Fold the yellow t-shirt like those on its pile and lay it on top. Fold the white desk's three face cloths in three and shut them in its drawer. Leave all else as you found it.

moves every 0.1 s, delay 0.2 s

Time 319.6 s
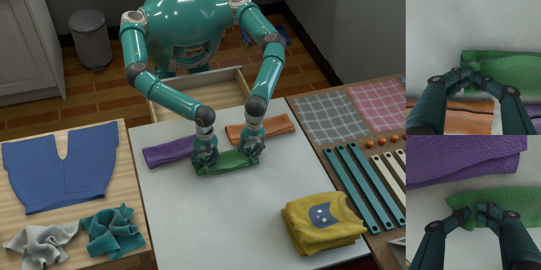C552 R511798453503599488596500528006t500488644i512511645m488511646e450740506 L554797464503599488404500472003t500509643i512490645m488488645e573733542

R500494500t500509496 L499495500m500508497
R500492500 L499493500
R500492500 L500492500t500492497
R500491500 L500491500m500507498
R500491500500501500500 L500491500500501500500
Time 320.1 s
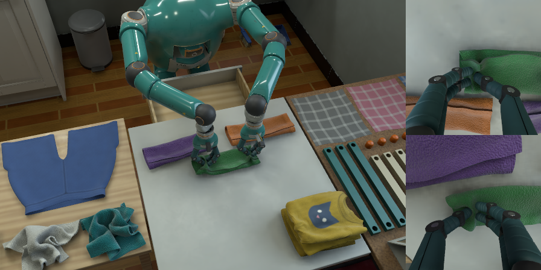C552 R511796453503599488596500528005t500489644i512511645m488511646e450739506 L554795464503599488404500472001t500509643i512491645m488490645e573731542

R500491500 L500492500m500508498
R500492500 L501493500i500507497m500508497
R500493500 L501493501t500491496
R500495500 L500495501
R500497500 L500497500
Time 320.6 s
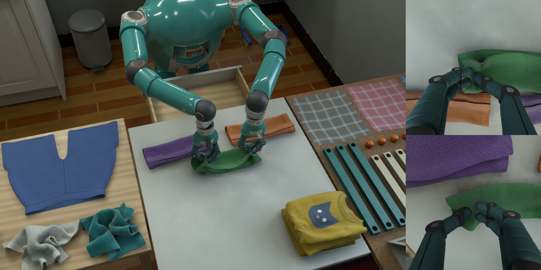C552 R510791453503599488596500527005t500489644i512511645m488511646e450736507 L554791464503599488404500473001t500509644i512491645m488490646e573729542

hold
hold
hold
R499499501 L500499500
R499497501 L500497501
R499495500 L500495501
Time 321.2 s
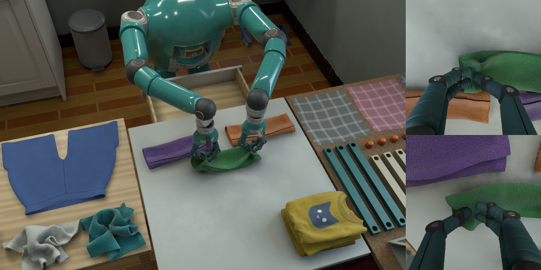C552 R510790453503599488596500527005t500489644i512511645m488511646e450736507 L554789465503599488404500473001t500509644i512491645m488490646e573728543

R500494501 L500494501
R500493501 L500493501
R499492501 L500492502
R498492501 L501491502
R499492501 L501491501
